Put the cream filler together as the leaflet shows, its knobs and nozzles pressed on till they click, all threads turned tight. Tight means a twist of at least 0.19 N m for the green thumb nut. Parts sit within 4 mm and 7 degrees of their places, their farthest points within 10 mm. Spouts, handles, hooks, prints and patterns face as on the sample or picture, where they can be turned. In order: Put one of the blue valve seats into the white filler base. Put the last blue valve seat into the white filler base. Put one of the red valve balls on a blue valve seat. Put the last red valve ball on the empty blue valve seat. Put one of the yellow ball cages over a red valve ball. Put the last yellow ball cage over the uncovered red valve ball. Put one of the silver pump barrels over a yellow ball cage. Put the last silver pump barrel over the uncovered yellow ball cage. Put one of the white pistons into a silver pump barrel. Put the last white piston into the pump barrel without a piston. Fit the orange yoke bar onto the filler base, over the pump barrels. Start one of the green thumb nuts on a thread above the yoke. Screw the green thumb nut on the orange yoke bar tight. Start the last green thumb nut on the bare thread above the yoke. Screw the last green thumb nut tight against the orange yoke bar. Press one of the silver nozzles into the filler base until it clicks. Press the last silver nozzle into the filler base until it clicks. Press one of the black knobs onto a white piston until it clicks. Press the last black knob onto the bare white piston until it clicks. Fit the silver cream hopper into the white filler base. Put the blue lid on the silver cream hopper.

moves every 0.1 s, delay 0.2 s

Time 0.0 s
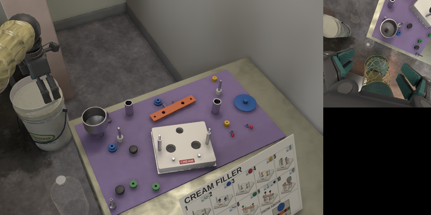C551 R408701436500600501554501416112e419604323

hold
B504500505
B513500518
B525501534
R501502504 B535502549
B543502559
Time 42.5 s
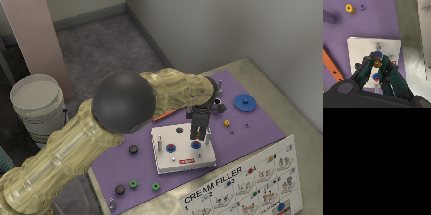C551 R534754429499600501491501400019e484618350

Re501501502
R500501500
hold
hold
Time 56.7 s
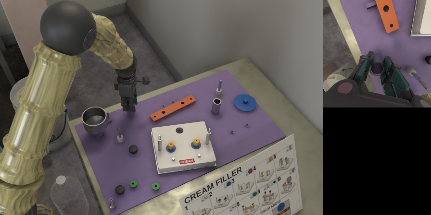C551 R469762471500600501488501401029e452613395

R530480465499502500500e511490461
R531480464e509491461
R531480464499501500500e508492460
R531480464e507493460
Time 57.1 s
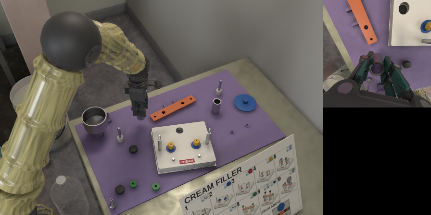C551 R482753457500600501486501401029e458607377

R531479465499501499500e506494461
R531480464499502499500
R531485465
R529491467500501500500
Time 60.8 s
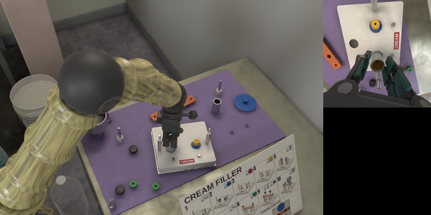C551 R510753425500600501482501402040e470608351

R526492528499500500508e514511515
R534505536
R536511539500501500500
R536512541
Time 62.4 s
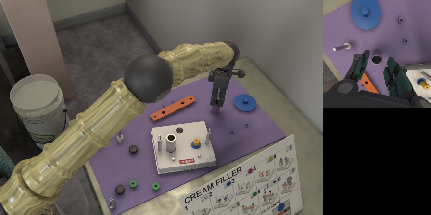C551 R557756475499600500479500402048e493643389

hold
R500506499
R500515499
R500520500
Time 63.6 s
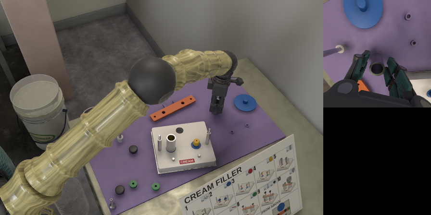C551 R557767475500600501479501402048e495648392

R500499500500500500460
R500500500500500500460
R499500499500500500463
hold
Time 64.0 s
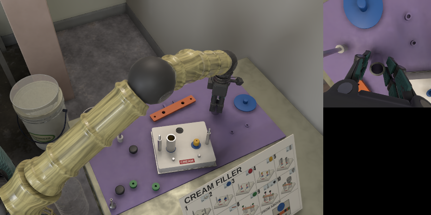C551 R557767475500600501479501402036e495648392

hold
R499497499
R498491498e500495494
R495482491e498486487
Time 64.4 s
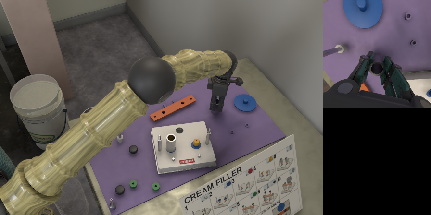C551 R557767475500600501479501402029e495648392

R490474481e493476479
R485471472e490469472
R482471466e488467467
R481471463499499500500e487467464
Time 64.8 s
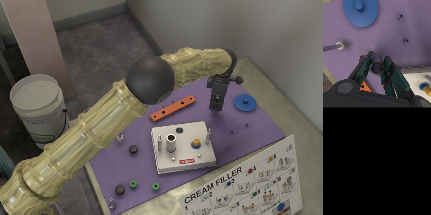C551 R555761471500600501479501402029e493642387

R481472462
R480472462
R480473462
R480478462499499501500e486477461
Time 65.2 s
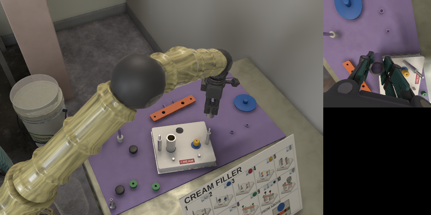C551 R547748456501600501480501402029e487628371

R480487461
R482502463
R484517469
R488523478499499500500
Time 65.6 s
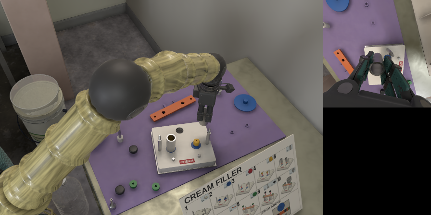C551 R539740439500600501481501402029e481617355

R494520488500499500500e505503495
R497513494
R499507498
R499502500
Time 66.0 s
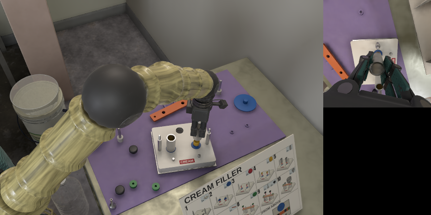C551 R534748429500600501482501402029e480616350

R499500501
hold
hold
hold
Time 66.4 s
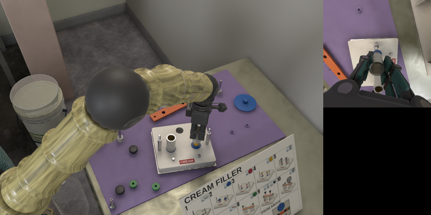C551 R533750428500600501482501402029e481616350

R499501500
R499503500
R499505500
R500507500
R500512500
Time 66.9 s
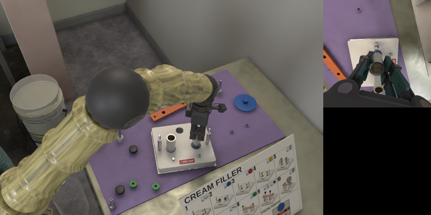C551 R533751429500600501482501402029e481616351

R499516500
R499514501
R500509501
R500504500
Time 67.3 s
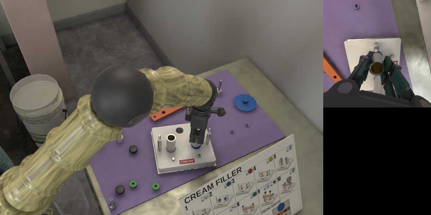C551 R533756429500600501482500402029e483618353

R500502500
hold
R499500500
hold
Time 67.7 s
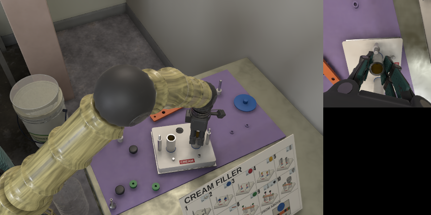C551 R534758429500600501482501402029e484619355

hold
R500500500500500500511
hold
hold
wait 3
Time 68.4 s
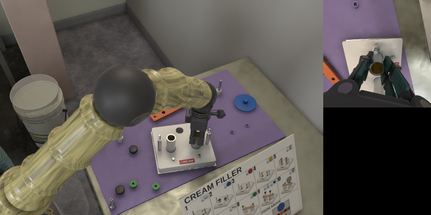C551 R534758429500600501482501402029e484619354

hold
hold
R499498500
R499492500e499498495
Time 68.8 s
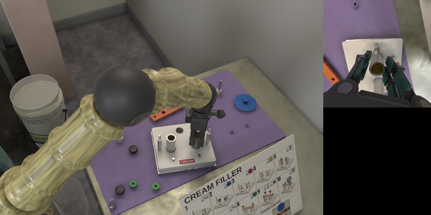C551 R534758429500600501482501402040e484619354

R500483501e496495491
R501469503e491491490
R503460508e488489491
R507462519499501500500e493495502
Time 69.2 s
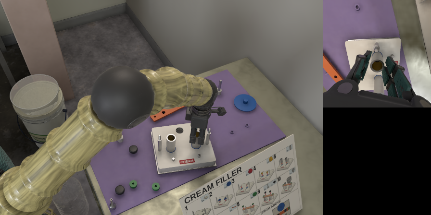C551 R534753429500600501482501402040e483618352

R513472531499502500486
R518488541500502500500
R521499546500502500500
R521506548500502500500e514523541
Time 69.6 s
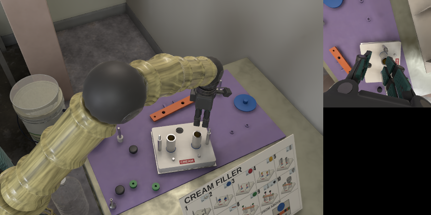C551 R538739439500600500480500402034e480616353

R521510549500502500500e515526541
R521512549501502500500e513528542
R521512549501502499500e511530542
R521512549501502499500e510533542
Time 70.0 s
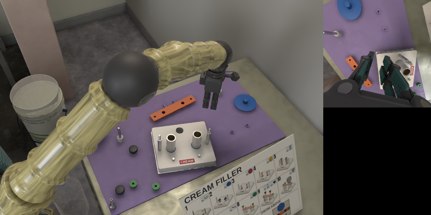C551 R547741459499600500477500403026e485625371

R522511549501502499500e510536543
R522511549501503499500e508538542
R521512548e507542542
R519513545500502499500
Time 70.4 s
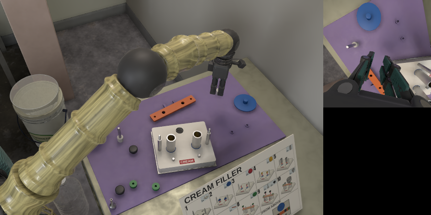C551 R557746480499600500474500403026e490639389

R517514540
R512513528501501499500
R507510515501501500500
R503505505
